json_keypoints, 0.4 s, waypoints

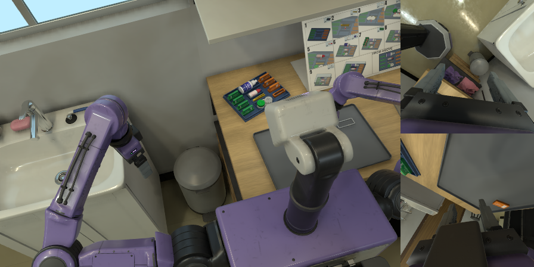R 406 -187 888, -5 64 -76, -70 -56 -43, 51. L 340 340 1082, 0 0 -100, 86 50 0, 93. Base. Camera -155 168 1827, 58 -2 -82, -23 -96 -14
{"right": {"points": [412.0, -264.0, 979.5, 430.8, -166.7, 903.2, 381.3, -206.5, 872.8]}, "left": {"points": [339.6, 339.8, 1201.5, 388.9, 368.1, 1081.7, 291.4, 311.3, 1081.3]}, "base": [0.0, 0.0, 0.000]}

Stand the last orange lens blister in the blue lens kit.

{"right": {"points": [332.5, -275.2, 938.0, 332.9, -169.0, 871.7, 266.3, -193.6, 869.9]}, "left": {"points": [339.6, 339.7, 1201.4, 388.9, 368.1, 1081.7, 291.5, 311.3, 1081.2]}}
